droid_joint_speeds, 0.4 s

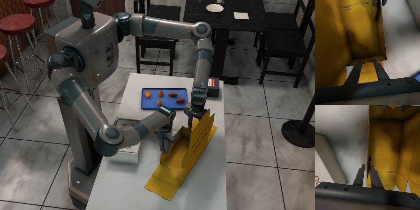R joints 75 26 -101 105 72 -77 -2, 534 -78 74, 0 1 -100, 99 -11 0, 20. L joints 92 23 -122 93 90 -59 -22, 607 122 84, -1 0 -100, -100 2 1, 46. Torso joints 809. Base. Camera 1052 -1014 1371, -38 63 -67, 85 52 0

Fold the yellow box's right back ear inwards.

[-0.06, 0.58, 0.23, 0.01, 0.18, 0.45, -0.74, 0.89, 0.00, 0.00, 0.00, 0.00, 0.00, 0.00, 0.00, 0.64, 0.000, 0.000, 0.000, 0.000]
